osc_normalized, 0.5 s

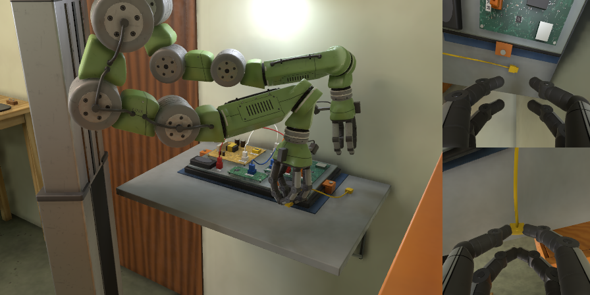R 438 -117 97, -12 -12 -99, 65 -76 1, 11, tips 18 -12 145, 18 15 146, -18 5 145, -18 -3 146. L 650 104 142, 17 -8 -98, 41 91 0, 33, tips 18 25 146, 18 -24 146, -18 -24 146, -18 25 147. Base. Camera 257 -1045 618, 2 92 -38, 100 -2 0

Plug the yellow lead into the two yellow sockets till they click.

[-0.167, 0.539, 0.076, 0.312, -0.530, -0.480, 1.00, 0.000, 0.000, 0.000, 0.000, 0.000, 0.000, 0.000, 0.000, 0.000, 0.000, 0.000, 0.000, 0.109, -0.103, -0.222, -0.041, -0.215, 0.688, 0.47, 0.000, 0.000, 0.000, 0.000, 0.000, 0.000, 0.000, 0.000, 0.000, 0.000, 0.000, 0.000, 0.000, 0.000, 0.000]
